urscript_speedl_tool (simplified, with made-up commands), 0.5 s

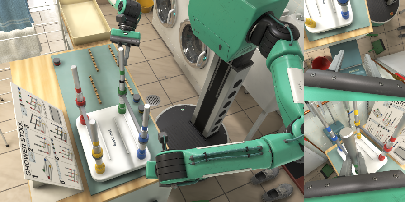R -55 715 753, -9 62 -78, -99 0 12, 14. L 101 808 346, 1 95 32, 100 0 -2, 50. Base. Camera 1906, 7 78 62, 100 -8 0

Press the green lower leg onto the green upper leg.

right: speedl(in_tool([0.001, 0.000, -0.002, 0.00, 0.05, -0.01]), a=5)
right: rq_move(255)
left: speedl(in_tool([0.000, 0.000, 0.000, 0.00, 0.00, 0.00]), a=5)
left: rq_move(138)
set_base([0.000, 0.000, 0.000])
